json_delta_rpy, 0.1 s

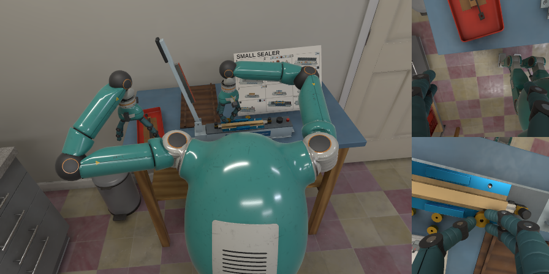R 408 73 91, -1 1 -100, -43 90 2, 12, tips 0 -15 145, 12 14 146, -12 14 146. L 183 404 174, 0 0 -100, 0 -100 0, 126, tips 0 75 145, 12 -74 147, -12 -74 147. Base. Camera -548 11 826, 74 13 -66, 11 -99 -8

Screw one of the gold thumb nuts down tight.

{"right": {"rotation": {"roll": 0.0, "pitch": 0.0, "yaw": -12.2}, "grip": 0.00}}
